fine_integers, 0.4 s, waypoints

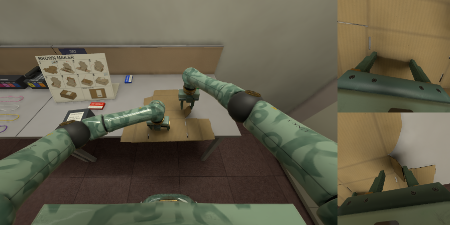R 609 -112 816, -7 0 -100, 0 -100 0, 50. L 491 52 766, 18 -1 -98, -7 -100 0, 90. Base. Head 0 52. Camera 148 -1 1343, 62 0 -78, 0 -100 0
60865,-11170,81623,-31386,-21,1095,4966,49142,5219,76619,31202,-1122,2890,8971,0,0,0,-9,9009

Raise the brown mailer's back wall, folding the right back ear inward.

61049,-11038,81438,-31386,-21,1102,81,48893,5318,75193,31227,-1521,2737,9000,-19,-19,-5,-3,9006
